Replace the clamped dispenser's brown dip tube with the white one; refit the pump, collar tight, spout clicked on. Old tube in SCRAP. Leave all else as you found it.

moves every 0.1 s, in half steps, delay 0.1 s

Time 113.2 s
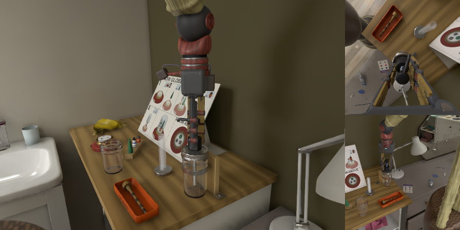C516 R518552386500600501540499591033e470415321

R499498497497622501500
R499498497497622501500
R499498497497622501500
R499498497497622501500
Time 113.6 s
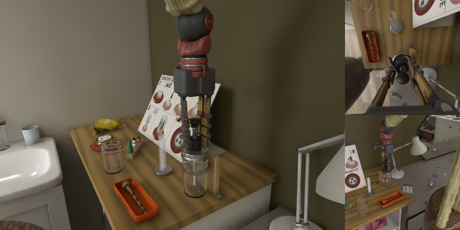C516 R518552386500600501591499541033e470415321

R501498498499618502500
R501498498499602502500
R501498498499578502512
R501498498499546502500
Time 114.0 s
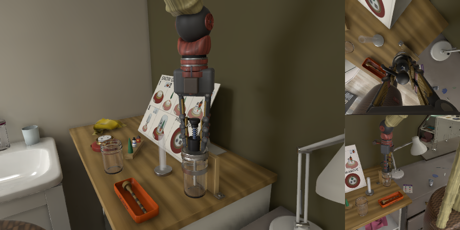C516 R518552386500600501595500467033e470416321

hold
hold
R498496496
hold
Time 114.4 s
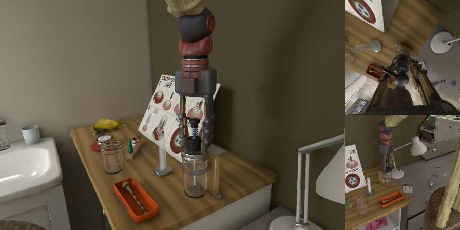C516 R519553386500600500589500455045e470416322

R496494495500496500500
R498496496500478500500
R499496497500454500500
R501498498500422500500
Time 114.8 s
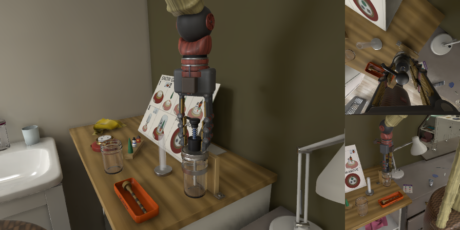C516 R518553386500600500595500469045e470416322

R499496497502400501500
R499496497502388501500
R498496496502386501500
R499498497500386500500
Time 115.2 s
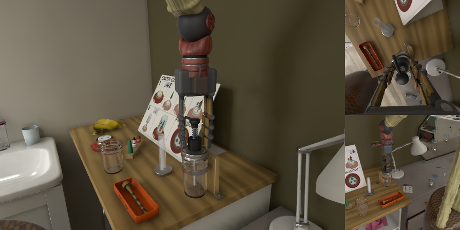C516 R518552386500600500592500540045e470416321

R499498497500386500500
R499496497502384501500
R499496497502384501500
R499496497502386501500
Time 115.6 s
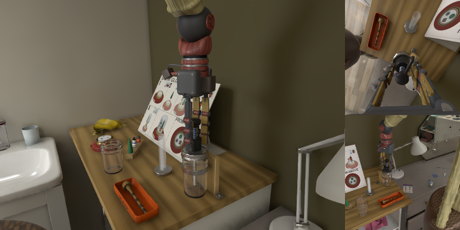C516 R518553386500600500536500593045e470416321

R499496497502386501500
R498496496502384501500
R499496497500384500500
R499498497500386500500
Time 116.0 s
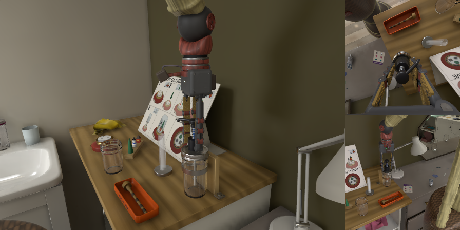C516 R518552386499600500468500595045e470416321

R499498497502390501500
R498498496502408501500
R499496497503430499500
R499496497501462498500
